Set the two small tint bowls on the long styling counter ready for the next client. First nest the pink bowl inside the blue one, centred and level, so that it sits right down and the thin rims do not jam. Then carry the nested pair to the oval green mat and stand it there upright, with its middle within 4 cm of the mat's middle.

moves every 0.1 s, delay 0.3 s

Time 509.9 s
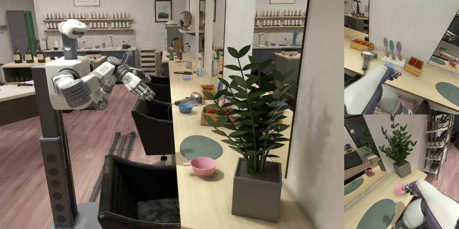C519 R471585608566568531538504408096t515488623i521606624m504606625r487607622l472604602e403569541 L450603756543562434415502447096t515512623i521394624m504394625r487393622l472396602e366647775

hold
B500497496
B500488484
B500476468
B501465454
B502456443
B504450434
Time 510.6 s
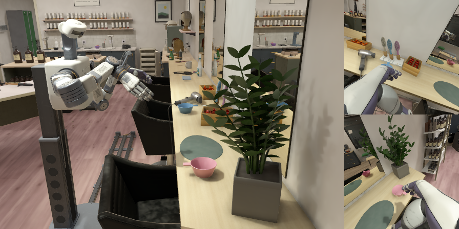C519 R468585599568568527534503406096t515488623i521606624m504606625r487607622l472604602e397569534 L454604748539561431413502452096t515512623i521394624m504394625r487393622l472396602e371647769

B508447430
B510448431
B512451435
B513457441
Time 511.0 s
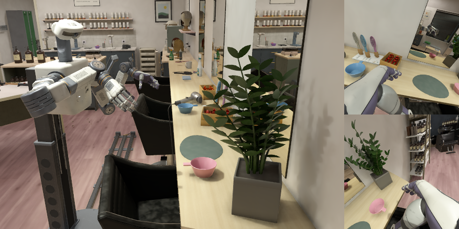C519 R453585553572568514515504401096t515488623i521606624m504606625r487607622l472604602e371569505 L467603702525562426405502469096t515512623i521394624m504394625r487393622l472396602e391647740

B512466452
B510477466
B506488481
hold
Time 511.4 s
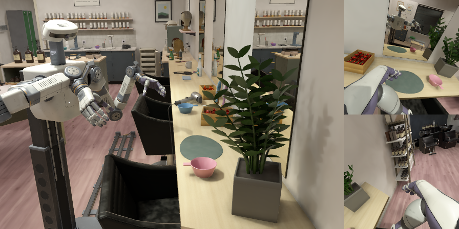C519 R435586515573568501497504400096t515488623i521606624m504606625r487607622l472604602e345569483 L475603659512562423401502487096t515512623i521394624m504394625r487393622l472396602e407647711

hold
hold
hold
hold
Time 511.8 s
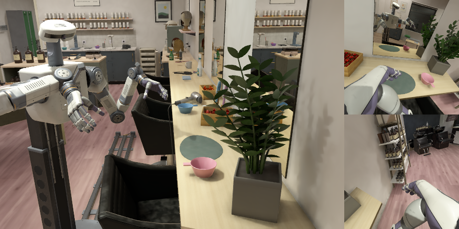C519 R431585510573568498494504400096t515488623i521606624m504606625r487607622l472604602e340569480 L477604652509562422401502490096t515512623i521394624m504394625r487393622l472396602e410647706

hold
hold
hold
hold
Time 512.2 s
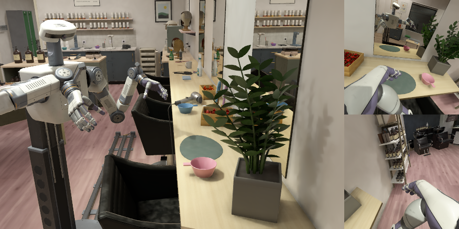C519 R431585509573568498494504400096t515488623i521606624m504606625r487607622l472604602e341569480 L477603652509562422401502490096t515512623i521394624m504394625r487393622l472396602e410647706

hold
hold
L505503492502502498500t500490501i500510501m500511500r500511500l500508504
L510506484503503496500t500489501i500512501m500512500r500512500l500509505
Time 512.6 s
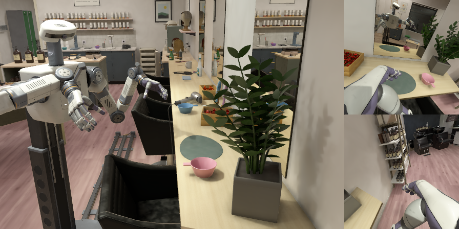C519 R431585510573568498494504400096t515488623i521606624m504606625r487607622l472604602e341569480 L477603652509562422401502490096t515512623i521394624m504394625r487393622l472396602e410647706

L517510473506506494500t500487501i500514501m500512500r500512500
L523513465507507492500t500488500i500511500m500512500r500512500l501507503
L527516458509509490500t500488500i500512500m500512500r500512500l501509503
L528517455509509489500t500488500i500510500m500512500r500512500l501510502
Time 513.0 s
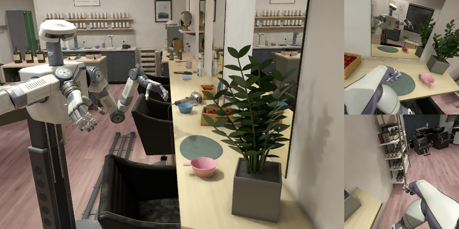C519 R431585510573568498494504400096t515488623i521606624m504606625r487607622l472604602e341569480 L480606646509565424400507495080t515501624i521407625m504405625r488405622l472404606e412647705

L528518455510510488500t500488500i500511500m500512500r500512500l500514501
L529519455510510488500t500489500i500512500m500512500r500512500l500512500
L528520455510510488500t500491500i500505500m500507500r500506500l500511500
L528520455509509488500t500498500i500506500m500505500r500505500l500504500e520500475
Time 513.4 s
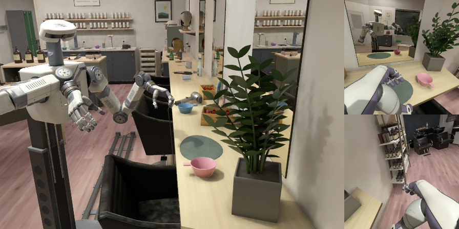C519 R431585510573568498494504400096t515488623i521606624m504606625r487607622l472604602e341569480 L491613629509573432403522510052t515487625i521420626m504420625r488419622l473416609e420646700

L528521455509509489500t500498500m500503500r500503500l500503500
L528521455509509489500m500501500
L527522455509510488500t501489498i500506499m500503499
L527523456510510488500t500497499i500502499m500501499
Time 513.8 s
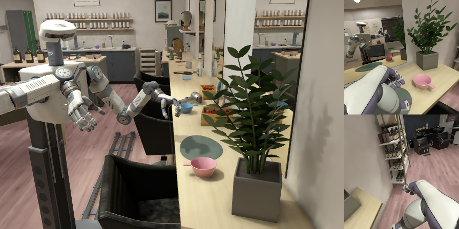C519 R431585510573568498494504400096t515488623i521606624m504606625r487607622l472604602e341569480 L502621611513579441410535527036t515480625i521429626m504428625r488428622l473426609e428645691

L527525456510510488500t500499500i500499500m500501500
L527526457509509489500
L524526460508509489500
L522524465508508490500
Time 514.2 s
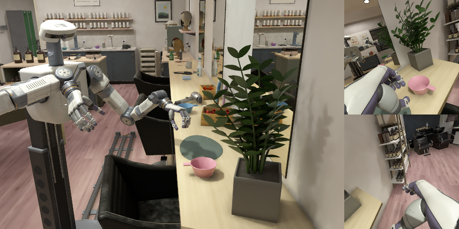C519 R431585510573568498494504400096t515488623i521606624m504606625r487607622l472604602e341569480 L513631593518584450422543544029t515475624i521432625m504430625r488429622l473427609e437642681

L517519473506506492500
L511512482504504495500
L505506491
hold
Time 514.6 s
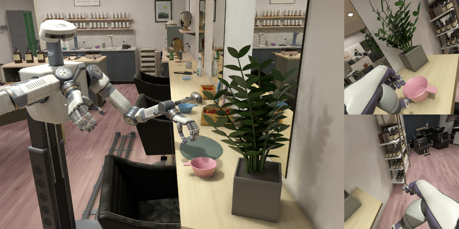C519 R431585510573568498494504400096t515488623i521606624m504606625r487607622l472604602e341569480 L521641579524587457434548558032t515476624i521430626m504430625r488429622l473427609e443639672

hold
hold
hold
L500506495t500497500i500502500m500501500r500502500l500502500
L499512489t500492499i500505499m500502500
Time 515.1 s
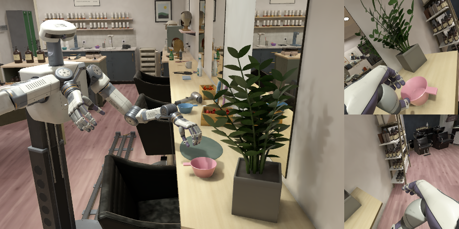C519 R431585510573568498494504400096t515488623i521606624m504606625r487607622l472604602e341569480 L523642577525587457435548559032t515476624i521430626m504430625r488429622l473427609e443638670

L499521483t500497500i500503500m500501500
L500527481t500501500i501500500m500501500
L501530482i500498500
L503528487
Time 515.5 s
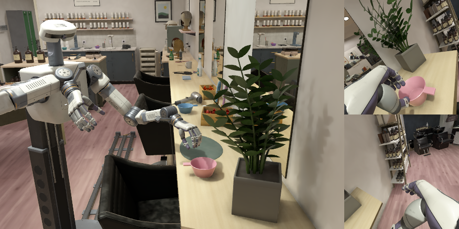C519 R431585510573568498494504400096t515488623i521606624m504606625r487607622l472604602e341569480 L522647573525587457435548559024t515471624i521433625m504431625r488431622l473429609e442639667

L503521492
L502514496
L501507498
hold
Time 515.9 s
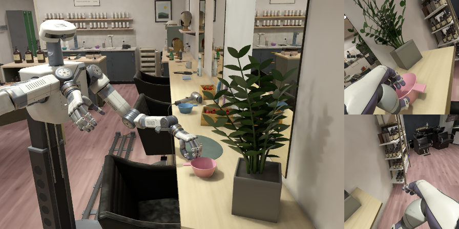C519 R431585510573568498494504400096t515488623i521606624m504606625r487607622l472604602e341569480 L523658567525587457435548559028t515475624i521432625m504432625r488431622l473429609e441640662

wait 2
Lt500496500i500504500m500505500r500505500l500505500
hold
Lt500496500i500504500m500505500r500505500l500505500
Lt500496500i500504500m500505500r500505500l500505500
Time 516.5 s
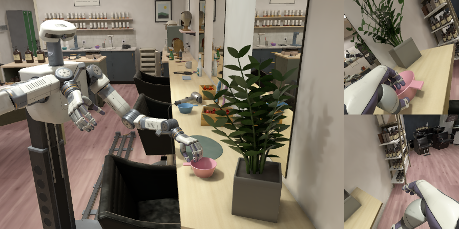C519 R431585510573568498494504400096t515488623i521606624m504606625r487607622l472604602e341569480 L523659567525587457435548559027t515474624i521432625m504432625r488432622l473430609e441640662

Li500504500m500505500r500505500l500505500
Lt500497500i500504500m500505500r500505500l500506500
Lt500497500i500504500m500505500r500505500l500506500
Lt500496500i500504500m500505500r500505500l500506500
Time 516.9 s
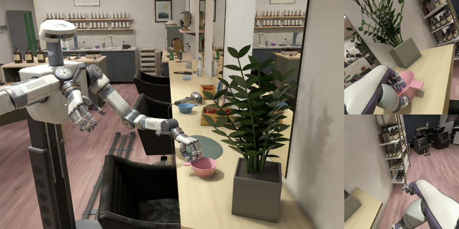C519 R431585510573568498494504400096t515488623i521606624m504606625r487607622l472604602e341569480 L523659567525587457435548559015t515469624i521438625m504439625r488439622l472437609e441640662

Lt500496500i500504500m500505500r500505500l500506500
Lt500496500i500504500m500505500r500505500l500505500
Lt500496500i500505500m500504500r500505500
Lt499496500i500505500
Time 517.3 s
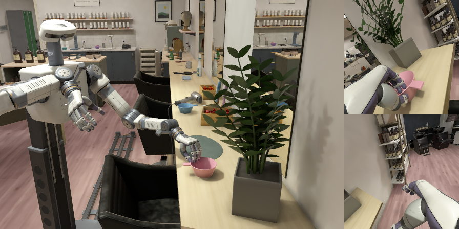C519 R431585510573568498494504400096t515488623i521606624m504606625r487607622l472604602e341569480 L523659567525587457435548559006t515465624i521442625m504445625r488445622l472444610e441640662

Lt500497499i500501499m500501499r500504500l501503500
Lt501489496i500504498m500502498r500502499
Lt502482492i499508496m500504497r500503499
Lt502480492i499510496m500505498r501503499
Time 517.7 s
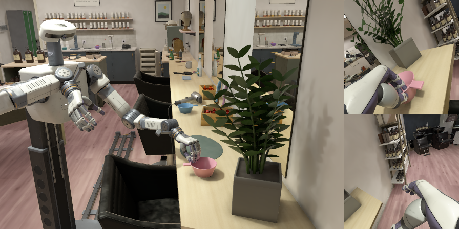C519 R431585510573568498494504400096t515488623i521606624m504606625r487607622l472604602e341569480 L523659567525587457435548559002t515464625i521445626m504448626r487449622l472447610e441640662

Li499511496
Lt501482493r501503499
Ll500501500
hold
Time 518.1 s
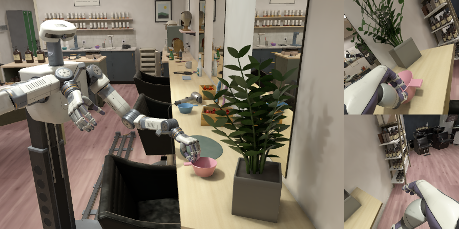C519 R431585510573568498494504400096t515488623i521606624m504606625r487607622l472604602e341569480 L523659567526587457435548559000t516461624i521445625m504449625r488450622l473449610e441640662

hold
L500490500500498500500
L500479501500496500500
L498466508500493500500
L495460520500491500500
L492464534500489500500
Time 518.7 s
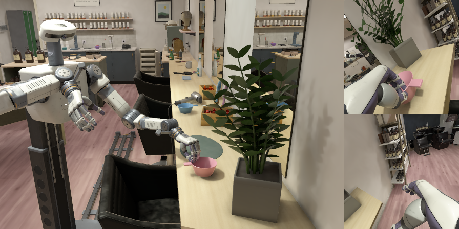C519 R431585510573568498494504400096t515488623i521606624m504606625r487607622l472604602e341569480 L524657567526587458435548558000t516461624i521445625m504449625r488450622l473450610e440641661

L491473547500489500500
L490483554500489500500
L489490557500488500500
L488495557500488500500t500483493i500512495
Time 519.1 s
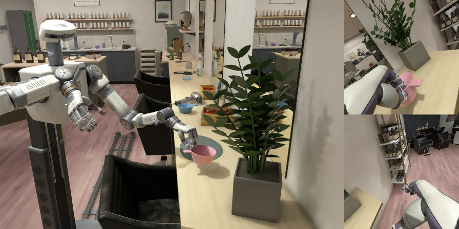C519 R431585510573568498494504400096t515488623i521606624m504606625r487607622l472604602e341569480 L522643576532587462427548549000t516461624i521444626m504449625r488450622l473450610e437644666

L489498557501488500500
L489499556501489500500
L489500557500489500500
L489500558500489500500
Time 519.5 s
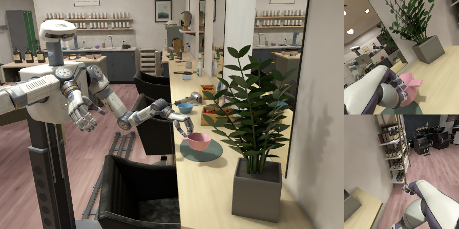C519 R431585510573568498494504400096t515488623i521606624m504606625r487607622l472604602e341569480 L518639600538587467420549536000t516461624i521445625m504449625r488450622l473450610e428648679

L490499557500489500500
L491499557500488500500
L492499557501488501500
L493500558501488501500
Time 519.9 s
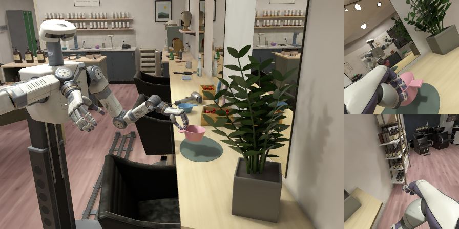C519 R431585510573568498494504400096t515488623i521606624m504606625r487607622l472604602e341569480 L514638624543587473416549523000t516462624i522445625m504449625r488450622l473450610e418650691

L494499558500488500500
L495499558500488500500
L496499557501489500500
L497499557501489500500t499482493r500504498
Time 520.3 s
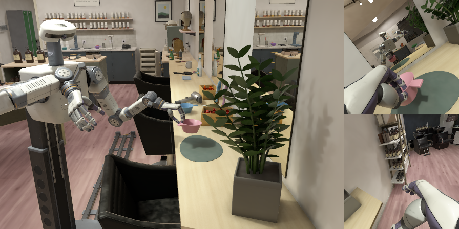C519 R431585510573568498494504400096t515488623i521606624m504606625r487607622l472604602e341569480 L512638647546587481413548509000t516462624i522445625m504449625r488450622l473450610e408650701

L497499558500488500500
L497499558500488500500
L498499557500488500500
L499499558501488500500
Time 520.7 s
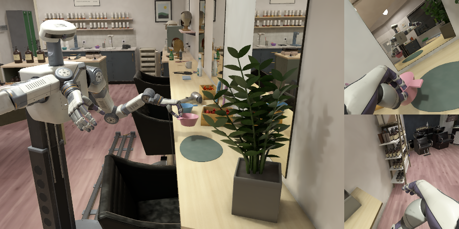C519 R431585510573568498494504400096t515488623i521606624m504606625r487607622l472604602e341569480 L511637671548587489413548495000t516462624i522445625m504449625r487450622l473450610e400648709

L499499558501488500500
L500499557500488500500
L500499558500488500500
L500499558501488500500
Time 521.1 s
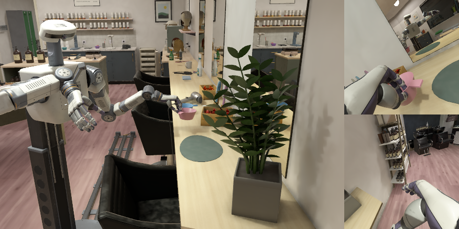C519 R431585510573568498494504400096t515488623i521606624m504606625r487607622l472604602e341569480 L511637695549587497414548481000t516462624i522445625m504450625r487451622l473450610e395646713

L501499558501488500500e499493509
L502499558500488500500e502492510
L502499557500488500500
L502499557500488500500
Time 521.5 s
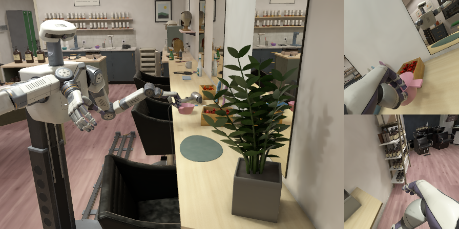C519 R431585510573568498494504400096t515488623i521606624m504606625r487607622l472604602e341569480 L511637719549587505419548467000t516462624i522445625m504450625r487451622l473450610e394643716

L502498557501489500500
L503498558501488500500
L503498557501488500500
L503499555500489500500
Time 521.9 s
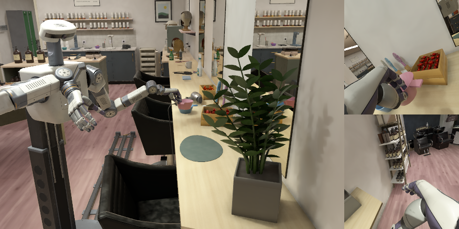C519 R431585510573568498494504400096t515488623i521606624m504606625r487607622l472604602e341569480 L513636743548587513425548454000t516462624i522445625m504450625r487451622l473450610e397640720

L503499550501490499500
L502499538501492499500e511491507
L501499525501494500500
L500499513
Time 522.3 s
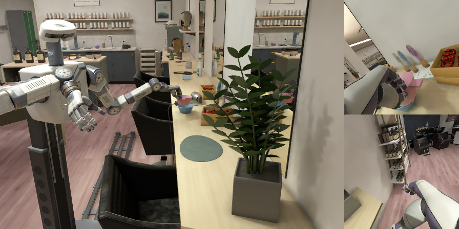C519 R431585510573568498494504400096t515488623i521606624m504606625r487607622l472604602e341569480 L514636766545587520433547443000t516462624i522445625m504450625r487451622l473450610e403636723

hold
hold
hold
L506507502504500499500t498483493i498512495m501503498r501505498
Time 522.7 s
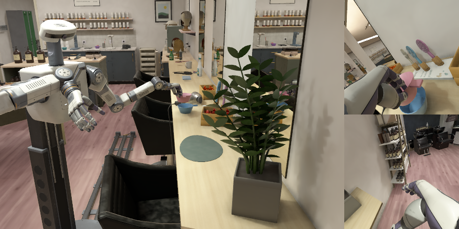C519 R431585510573568498494504400096t515488623i521606624m504606625r487607622l472604602e341569480 L515636776543587524437548439000t516462624i522445625m504450625r487451622l473450610e405634724

L511516504507500499500
L510530503
L506537502502500500500
L503536500
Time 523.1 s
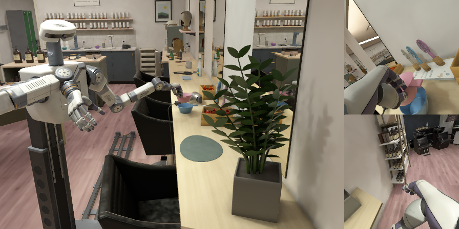C519 R431585510573568498494504400096t515488623i521606624m504606625r487607622l472604602e341569480 L517638777544585528438551441000t516462624i521445625m504450625r487452622l473450610e406635723

L501525500
L500517500
L499512500
Lm500502499r501503498
